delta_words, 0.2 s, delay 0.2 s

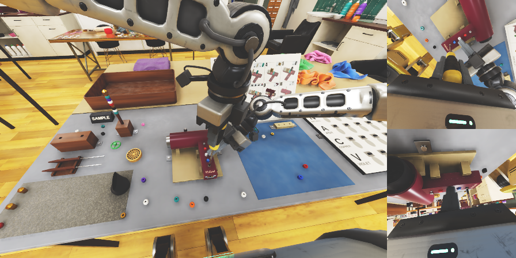R 63 382 248, -66 70 -27, 38 1 -92, 0. L 57 248 206, -1 100 0, 63 0 78, 29. Base. Head -8 47. Camera 456, 0 73 68, 100 0 0

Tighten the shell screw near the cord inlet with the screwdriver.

R down 3 tipaway 0 L right 1 down 4 near 1 cw 19 tipright 1 close 10 B500500500
